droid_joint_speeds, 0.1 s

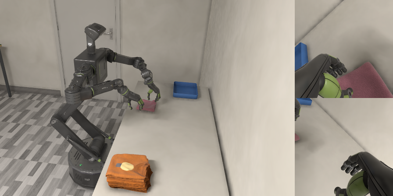R joints 95 85 -95 133 61 -57 46, 418 -289 954, 9 2 -100, 98 20 10, 44, tips 15 17 124, 21 76 125, 4 77 125, -12 77 121, -28 79 109. L joints 72 23 -80 97 50 -87 74, 498 34 855, -20 -1 -98, -98 -3 20, 42, tips 15 -20 124, 21 -76 125, 4 -77 125, -13 -76 121, -27 -79 110. Torso joints 379. Base. Camera 671 -1756 1827, -10 88 -47, 99 14 4

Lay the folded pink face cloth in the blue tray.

[0.00, 0.00, 0.00, 0.01, 0.00, 0.00, 0.00, 0.54, 0.000, 0.000, 0.000, 0.000, 0.000, 0.000, 0.000, 0.000, 0.000, 0.000, 0.000, 0.000, 0.000, 0.000, 0.000, -0.04, -0.17, 0.05, -0.56, 0.19, 0.16, -0.32, 0.56, 0.000, 0.000, 0.000, 0.000, 0.000, 0.000, 0.000, 0.000, 0.000, 0.000, 0.000, 0.000, 0.000, 0.000, 0.000, 0.000, 0.000, 0.000, 0.00]
